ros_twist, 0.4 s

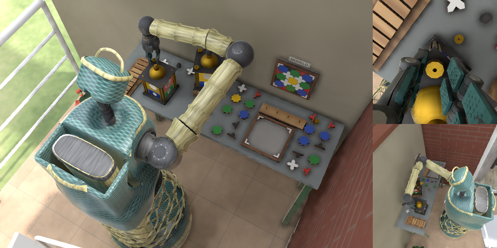R 558 156 195, 0 0 -100, 40 -92 0, 28. Base. Camera -401 -694 1678, 40 29 -87, 49 -87 -6

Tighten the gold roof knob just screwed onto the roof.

twist: {linear: {x: 0.000, y: -0.001, z: -0.027}, angular: {x: 0.00, y: -0.01, z: 1.82}}
gripper: {position: 0.017}
cmd_vel: {linear: {x: 0.000, y: 0.000}, angular: {z: 0.000}}
